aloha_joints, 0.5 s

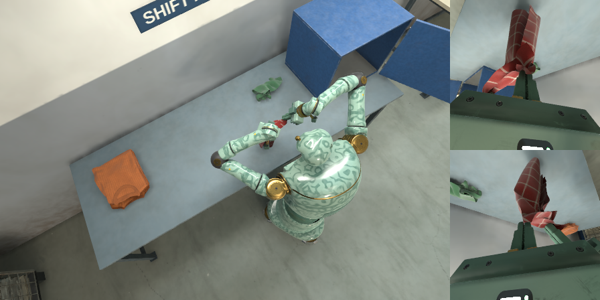R joints 132 32 -77 128 123 -91 76, 398 -16 350, 45 41 -79, -78 61 -13, 2. L joints 112 37 -58 133 133 -120 86, 402 82 325, 45 -32 -83, 75 64 16, 2. Torso joints 243. Base. Camera -107 479 1547, 39 -9 -92, -47 -87 -11
[1.952, 0.642, -1.005, 2.324, 2.319, -2.087, 1.496, 0.02, 2.307, 0.565, -1.339, 2.229, 2.147, -1.595, 1.318, 0.01, 0.243, 0.000, 0.000, 0.000]

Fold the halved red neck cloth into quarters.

[1.951, 0.642, -1.007, 2.326, 2.319, -2.087, 1.497, 0.00, 2.307, 0.564, -1.339, 2.228, 2.149, -1.596, 1.317, 0.00, 0.243, 0.000, 0.000, 0.000]
